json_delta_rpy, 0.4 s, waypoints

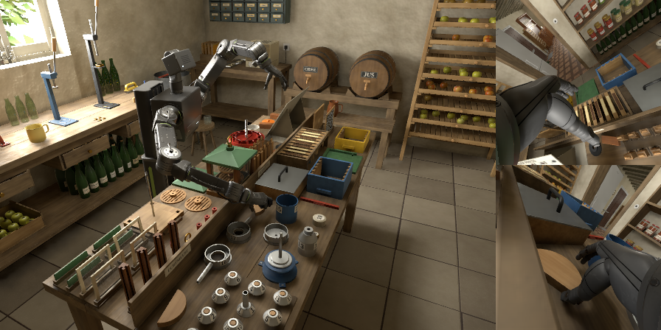R 570 -382 27, 6 33 -94, 86 47 22, 64, tips 13 1 104, 20 78 106, 5 78 105, -8 34 55, -18 33 50. L 553 70 435, 0 0 -100, -100 0 0, 81, tips 13 10 103, 18 -89 104, 3 -90 105, -11 -90 102, -24 -88 86. Base. Camera 809 -1599 907, -21 86 -47, 97 23 -2

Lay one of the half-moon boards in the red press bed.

{"right": {"position": {"x": -6.5, "y": 10.8, "z": -4.5}, "rotation": {"roll": -7.8, "pitch": 8.5, "yaw": -13.3}, "grip": 0.68, "thumb": {"thumb_x": 0.0, "thumb_y": 7.0, "thumb_z": 0.0}, "index": {"index_x": 0.0, "index_y": -4.0, "index_z": -1.0}, "middle": {"middle_x": 0.0, "middle_y": -5.0, "middle_z": 0.0}, "ring": {"ring_x": 0.1, "ring_y": 0.2, "ring_z": 0.0}, "little": {"little_x": 0.2, "little_y": 0.0, "little_z": 0.0}}, "left": {"position": {"x": -0.2, "y": 0.0, "z": 0.1}, "rotation": {"roll": -0.1, "pitch": 0.0, "yaw": 0.0}}}
